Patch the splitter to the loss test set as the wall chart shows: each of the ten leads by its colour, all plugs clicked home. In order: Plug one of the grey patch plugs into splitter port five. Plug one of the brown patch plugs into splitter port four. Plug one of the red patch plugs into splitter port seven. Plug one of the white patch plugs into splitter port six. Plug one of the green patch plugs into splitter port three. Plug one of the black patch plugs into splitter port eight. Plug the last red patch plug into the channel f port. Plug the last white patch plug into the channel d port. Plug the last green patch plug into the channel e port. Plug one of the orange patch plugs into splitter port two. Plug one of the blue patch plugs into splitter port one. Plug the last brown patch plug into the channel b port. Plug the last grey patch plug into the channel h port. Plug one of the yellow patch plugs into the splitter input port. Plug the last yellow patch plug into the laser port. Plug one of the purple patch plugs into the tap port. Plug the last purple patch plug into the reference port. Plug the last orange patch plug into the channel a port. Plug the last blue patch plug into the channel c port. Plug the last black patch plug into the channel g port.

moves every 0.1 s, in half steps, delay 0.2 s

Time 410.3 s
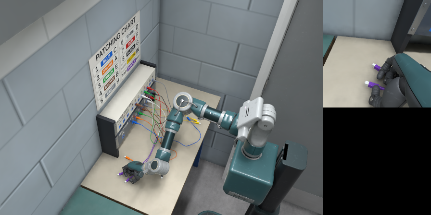C546 R471839447461590478433489574006t517532607i518562608m507544574r490540566l479539559e539756501

R535446507500518493500
R565448516500534488500e508460510
R587452522498544485500e507464504
R595460525497552482500e508476510
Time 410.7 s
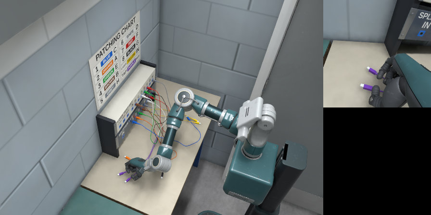C546 R478829449463591482443492582006t517532607i518562608m507544574r490540566l479539559e540749503

R599468530497558482500e506490509
R597474533496562484500e506496509
R591480534495566485500e505482503
R587488534495568485500e505466499
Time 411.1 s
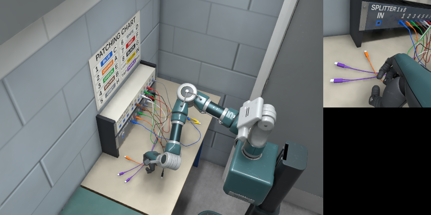C546 R497823455468594492474499597006t517532607i518562608m507544574r490540566l479539559e542746505

R583492534496568488500e506454494
R580494534495568490500e513460506
R577496535495566490500e520466517
R576496537492568490500e528474527
